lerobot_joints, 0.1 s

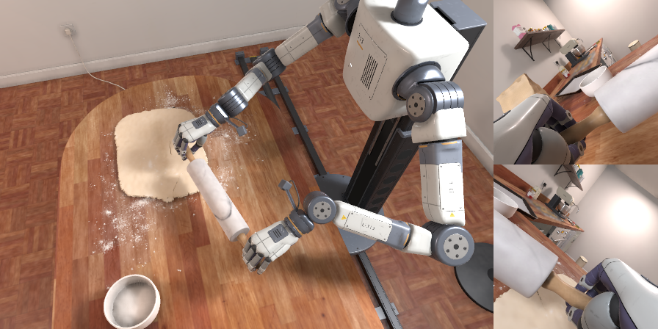R joints 45 13 -51 90 2 -57 44, 688 18 78, 46 13 -88, 85 24 48, 0, tips 15 42 121, 20 51 124, 3 45 121, -12 50 119, -28 49 108. L joints 8 54 -13 117 6 -59 55, 583 389 78, 46 13 -88, -85 -23 -48, 0, tips 16 -42 121, 20 -52 124, 5 -47 122, -12 -53 119, -28 -51 109. Torso joints 747. Camera 674 707 949, -15 -56 -81, -96 27 -1
{"right_j1.pos": 45.4, "right_j2.pos": 13.0, "right_j3.pos": -51.3, "right_j4.pos": 90.1, "right_j5.pos": 1.9, "right_j6.pos": -56.7, "right_j7.pos": 43.7, "right_grip.pos": 0, "right_thumb_x.pos": 15.3, "right_thumb_y.pos": 41.6, "right_thumb_z.pos": 121.3, "right_index_x.pos": 20.3, "right_index_y.pos": 51.1, "right_index_z.pos": 124.0, "right_middle_x.pos": 3.3, "right_middle_y.pos": 45.4, "right_middle_z.pos": 121.0, "right_ring_x.pos": -11.6, "right_ring_y.pos": 50.3, "right_ring_z.pos": 119.2, "right_little_x.pos": -28.2, "right_little_y.pos": 49.4, "right_little_z.pos": 108.3, "left_j1.pos": 8.4, "left_j2.pos": 53.7, "left_j3.pos": -13.1, "left_j4.pos": 117.3, "left_j5.pos": 6.5, "left_j6.pos": -58.6, "left_j7.pos": 54.6, "left_grip.pos": 0, "left_thumb_x.pos": 16.2, "left_thumb_y.pos": -41.9, "left_thumb_z.pos": 121.0, "left_index_x.pos": 20.4, "left_index_y.pos": -51.8, "left_index_z.pos": 124.0, "left_middle_x.pos": 4.7, "left_middle_y.pos": -46.5, "left_middle_z.pos": 121.7, "left_ring_x.pos": -11.7, "left_ring_y.pos": -53.2, "left_ring_z.pos": 119.5, "left_little_x.pos": -28.1, "left_little_y.pos": -51.1, "left_little_z.pos": 109.5, "t1.pos": 747.0}

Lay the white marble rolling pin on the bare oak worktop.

{"right_j1.pos": 46.5, "right_j2.pos": 8.1, "right_j3.pos": -53.5, "right_j4.pos": 88.7, "right_j5.pos": 1.3, "right_j6.pos": -58.4, "right_j7.pos": 43.4, "right_grip.pos": 0, "right_thumb_x.pos": 17.4, "right_thumb_y.pos": 70.7, "right_thumb_z.pos": 107.2, "right_index_x.pos": 19.3, "right_index_y.pos": 30.2, "right_index_z.pos": 113.0, "right_middle_x.pos": 5.2, "right_middle_y.pos": 38.4, "right_middle_z.pos": 117.0, "right_ring_x.pos": -11.5, "right_ring_y.pos": 48.3, "right_ring_z.pos": 118.2, "right_little_x.pos": -25.7, "right_little_y.pos": 48.6, "right_little_z.pos": 107.8, "left_j1.pos": -3.9, "left_j2.pos": 60.7, "left_j3.pos": -3.0, "left_j4.pos": 120.2, "left_j5.pos": 9.0, "left_j6.pos": -56.2, "left_j7.pos": 59.4, "left_grip.pos": 0, "left_thumb_x.pos": 20.6, "left_thumb_y.pos": -74.6, "left_thumb_z.pos": 101.2, "left_index_x.pos": 19.3, "left_index_y.pos": -31.2, "left_index_z.pos": 113.6, "left_middle_x.pos": 5.0, "left_middle_y.pos": -42.1, "left_middle_z.pos": 119.3, "left_ring_x.pos": -11.7, "left_ring_y.pos": -53.4, "left_ring_z.pos": 119.4, "left_little_x.pos": -27.4, "left_little_y.pos": -50.8, "left_little_z.pos": 109.4, "t1.pos": 746.9}
